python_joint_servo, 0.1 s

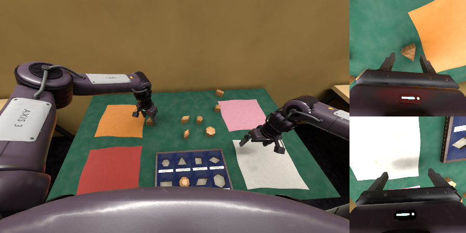R joints 77 82 -97 108 -72 -8 115, 378 -401 909, 0 0 -100, 0 100 0, 110. L joints 92 20 -124 70 -59 12 114, 561 154 875, 0 0 -100, 50 87 0, 67. Torso joints 803. Base. Head 0 54. Camera 129 -2 1503, 58 0 -82, 0 -100 0
right.servo_j([1.338, 1.423, -1.688, 1.888, -1.248, -0.139, 2.016])
right.gripper.move(0.110)
left.servo_j([1.601, 0.344, -2.165, 1.228, -1.022, 0.209, 1.987])
left.gripper.move(0.067)
torso.move(0.803)
base.move(0.000, 0.000, 0.000)
head.move(0.001, 0.951)

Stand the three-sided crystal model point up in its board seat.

right.servo_j([1.338, 1.422, -1.688, 1.888, -1.247, -0.140, 2.016])
left.servo_j([1.552, 0.322, -2.188, 1.183, -0.976, 0.200, 1.981])
left.gripper.move(0.064)
head.move(-0.001, 0.950)
